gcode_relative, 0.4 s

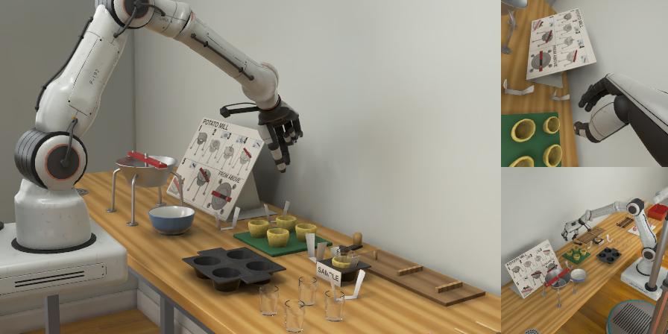R 736 194 214, 30 -7 -95, 55 83 11, 38, tips 21 37 176, 33 96 178, 9 96 178, -14 58 94, -30 55 84. Base. Camera -242 -1365 576, 48 85 -20, 87 -49 2

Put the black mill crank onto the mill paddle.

G91 G1 X50.9 Y-74.1 Z-26.1 A-0.6 B-3.0 C8.4 S38.4
